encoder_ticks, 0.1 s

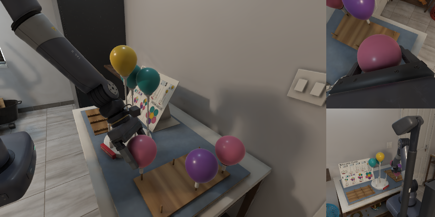R joints 14 35 108 -69 25 95, 484 -197 981, 32 -49 -81, -76 -65 9, 98. Torso joints 578. Base. Camera 321 -548 1340, 50 74 -45, 84 -54 5
2209,2446,3274,1263,2331,3131,98,578,0,0,2048

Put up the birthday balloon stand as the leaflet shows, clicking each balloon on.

2210,2454,3275,1247,2328,3148,90,578,0,0,2048
